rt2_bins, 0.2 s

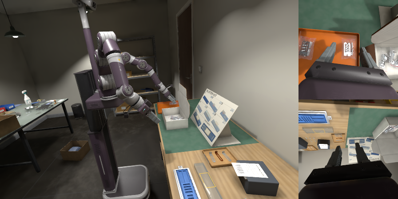R 351 -440 275, 60 16 -79, -25 97 0, 44. L 581 252 112, 63 -10 -77, -16 -99 0, 74. Base. Camera 332 -1122 618, 0 95 -32, 99 -3 -11

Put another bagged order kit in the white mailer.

0 128 128 128 128 128 128 137 128 128 128 128 128 128 55 128 128 128
